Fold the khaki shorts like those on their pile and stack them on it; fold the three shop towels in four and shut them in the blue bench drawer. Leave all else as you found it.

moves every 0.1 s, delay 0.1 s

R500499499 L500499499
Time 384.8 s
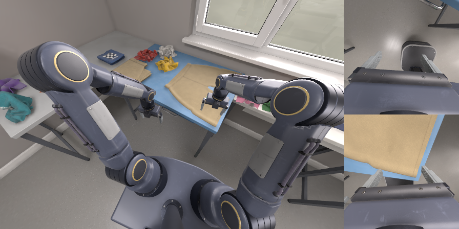C557 R563652351500600500595500468110e571551285 L470661342500600500595500468110e442543300

R500497499 L500497499
R500492499e500493501 L500492499e500493501
R500485499e500485501 L500485499e501485502
R500479499e500480501 L500479499e501479501
R500474499e500478499 L501474499e499478498
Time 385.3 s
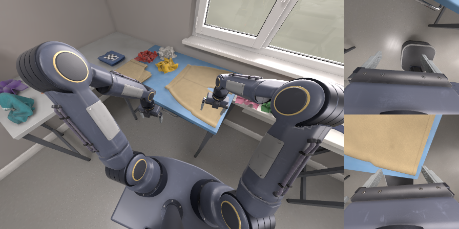C557 R562651351500600500595500468110e571552284 L470661342500600500595500468110e442544300

R500473499e500478499 L500474499e499478498
R500475499e500479500 L500476499e500478499
R500479499e500480501 L500478499e500480500
R501479499e500480501 L500478499e500479501
R500480499e500480501 L500480499e501480502
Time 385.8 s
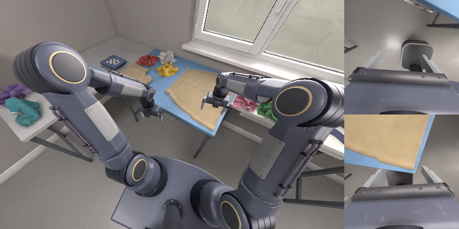C557 R562650351500600500595500468110e571551284 L470660342500600500595500468110e442542299

R500480499e500481501 L501480499e501480502
R500480499e500481501 L500480499e500480501
R501479499e500480501 L500479499e500480501
R500479499e500480501 L500479499e500480501
R500481499e500480502 L500481499e501480503
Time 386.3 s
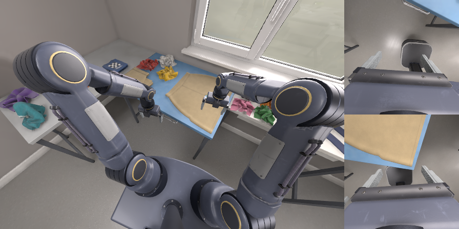C557 R562650351500600500595500468110e571551284 L470660342500600500595500468110e442542299

R500487499e500484503 L500487499e503483506
Le502492505
hold
hold
hold
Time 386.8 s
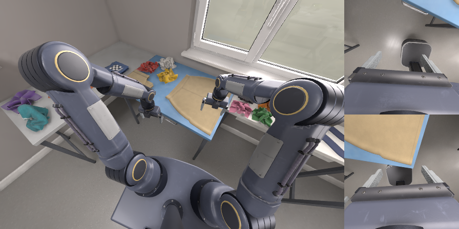C557 R562652351500600500595500468110e571551285 L470662342500600499595500468110e442543300

hold
B500501500
B503506497
B508514493
B514524488
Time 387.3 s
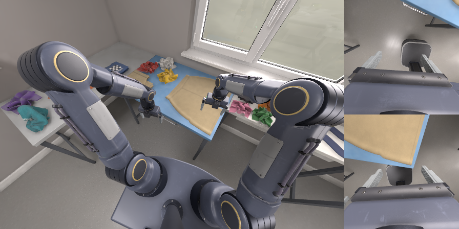C557 R562651351500600500595500468110e570552286 L470661343500600500595500468110e442543301

B519533484
B523540480
B526546478
B530553474
B533556473
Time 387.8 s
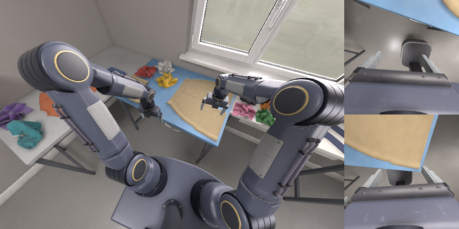C557 R562651351500600500595500468110e573552283 L470661343500600500595500468110e444543298

B535559471
B534558472
B533558471
B531554473
B529550475
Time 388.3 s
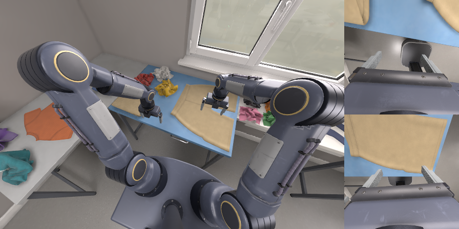C557 R563651351500600500595500468110e571551284 L470661342500600500595500468110e442543300

B526544479
B522538482
B517530485
B512521489
B506511495
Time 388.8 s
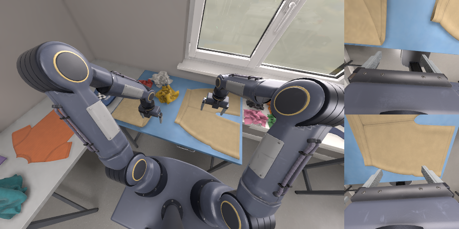C557 R563651350500600500595500468110e572551283 L471662342500600499595500468110e443543299

hold
hold
hold
hold
hold
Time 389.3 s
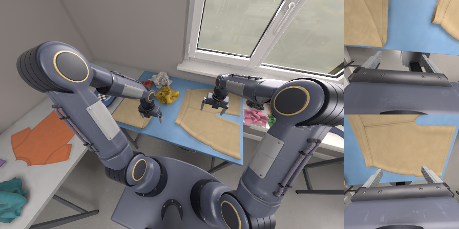C557 R562651351500600500595500468110e571551285 L470661342500600500595500468110e442543300

hold
hold
B503500500
B514500500
B528500500
B541500500
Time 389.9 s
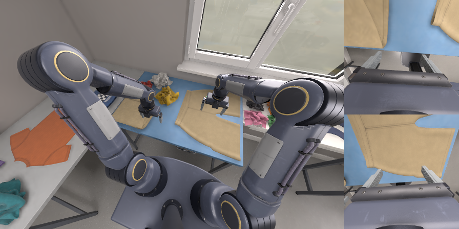C557 R563651351500600500595500468110e572552286 L471661343500600500595500468110e443543302

B551500500
B559500500
B559500500
B556499501
B551499501
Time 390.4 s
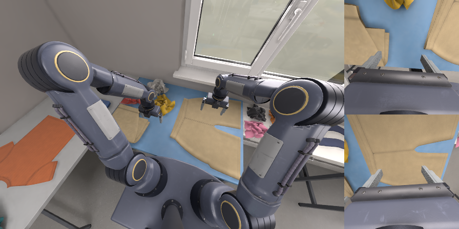C557 R562652351500600500595500468110e571551284 L470661342500600499595500468110e442543300

B541500500
B527500500
B512500500
hold
hold
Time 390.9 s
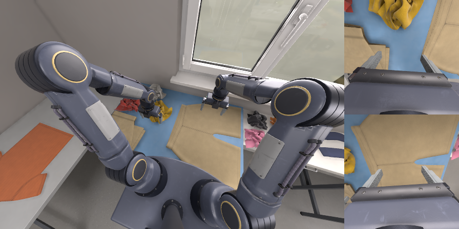C557 R562651350500600500595500468110e571551284 L470661342500600500595500468110e442543299

hold
hold
R515507507504500499494 L513504511502500500494
R530513512507500498489 L526507522503500499489
R538517515508500497500 L531509527503500499500
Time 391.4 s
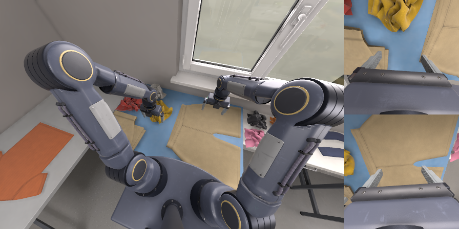C557 R567653353501600504595500468110e572552285 L474663346500600501595500468110e444543302

R537517516509500497483 L531510528504500499483
R537517516509500497500 L531510528505500498500
R536516515509500497494 L530509527504500498495
R536516516509500497500 L531509527504500498500
R536517516509500497495 L531510528504500499494
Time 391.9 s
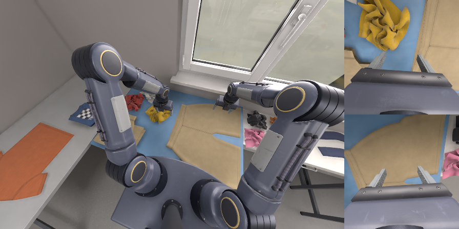C557 R588664363507598520595500468087e580558289 L492669363503600508595500468088e457551318

R536517516509500497500 L530510528504500499500
R536516515509500497494 L530509527504500498495
R537516515510500497500 L531509527505500498500
R536516516509500497494 L530509527505500499494
R536517516509500497500 L530510528504500499500
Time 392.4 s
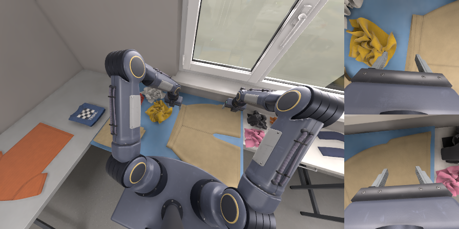C557 R606672370511593535595500468071e587564292 L507674376505599515595500468071e467558326

R535517516509500497495 L530510528504500498494
R537517516509500497500 L530510528504500498500
R537516516509500497494 L530509528505500498495
R536517516509500497500 L531509528505500499500
R533515514509500497500 L528508526504500499500
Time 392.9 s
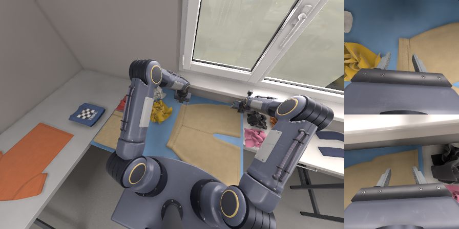C557 R627683381516585550595500468060e601580295 L525680393507597522595500469060e481572334

R520509508506500498500 L517505515
R507502502 L505501505
hold
hold
hold
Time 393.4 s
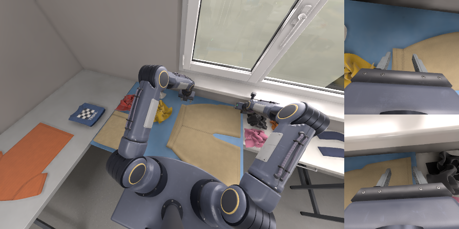C557 R633686383518582554595500469060e604585295 L529682397508597524595500469060e484576336

R499499500
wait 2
L499499499
hold
L499499499
hold
R501502505 L500505498500500500497
R505508516 L502516496498500501500
R507513521500500500496 L503523496496500501500
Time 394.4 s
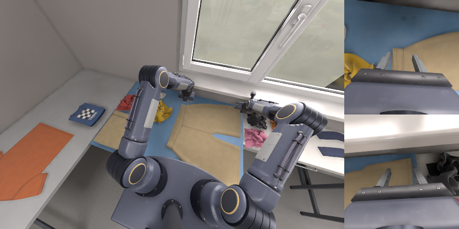C557 R634687386518582554595500469060e605589297 L530685397507597523595500469057e485578337

R507513517 L502522497497500501500
R504510510 L500517497
R502508504 L500513497499500500500
R500507501 L500510498
R499507501 L500509499
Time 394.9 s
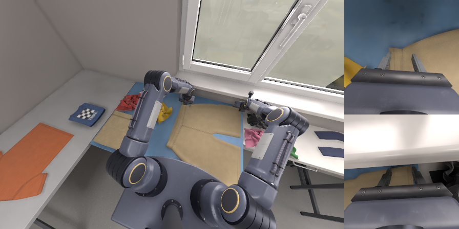C557 R636693392518582554595500468056e605598300 L530694395506598519595500469057e487585339

R499505500 L499506500
R499504499 L499504500
R500502499 L499502500
hold
hold
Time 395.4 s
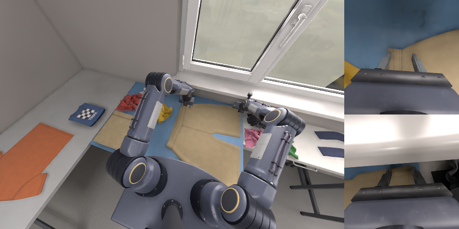C557 R636696392518582554595500469056e605600300 L530696396506598519595500469057e488587340

hold
hold
hold
R498498499
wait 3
R499501499 L499501499
R499502499 L499503499
R499502499
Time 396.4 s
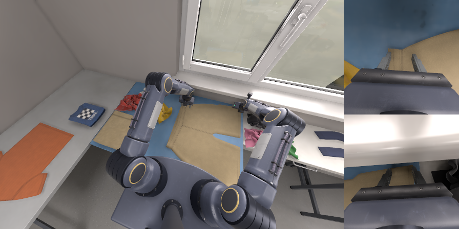C557 R636696392518582554595500469056e605600301 L530697396506598519595500469057e488587340

hold
L499499499501500500497
hold
hold
L500499499500500500509
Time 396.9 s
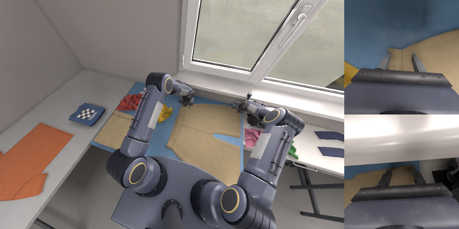C557 R636696392518582554595500469056e605600301 L530697396506598520595500469057e488587340

hold
hold
hold
R499501499 L499501500
R499502499 L499502500
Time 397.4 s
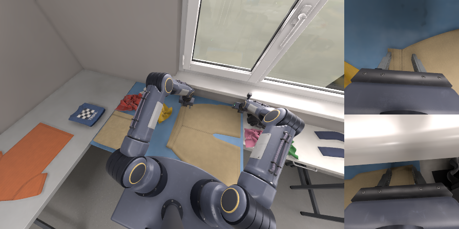C557 R636697392518582554595500469056e605600301 L530697396506598520595500469056e488587340

R499502499 L499502499
hold
hold
R499502499500500500494 L499501499500500500494
hold
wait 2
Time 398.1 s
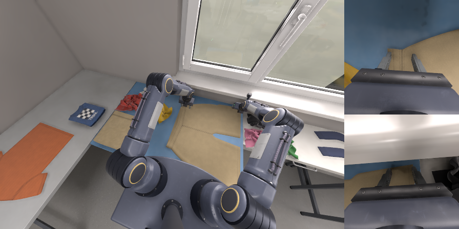C557 R636697392518582555595500468050e605601301 L531698396506598520595501469050e489588340

hold
hold
R499502499499500500494 L500501499500500500494
hold
L499501499500500500497
R499502498500500501500
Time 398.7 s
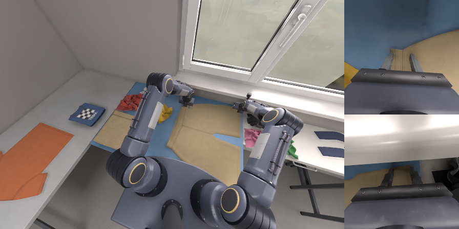C557 R636697392519582554595499469044e605601301 L531698396506598520595501469042e489588340

R499502498500500501493 L499501499499500499496
hold
L499501499500500500500
R499502499
hold
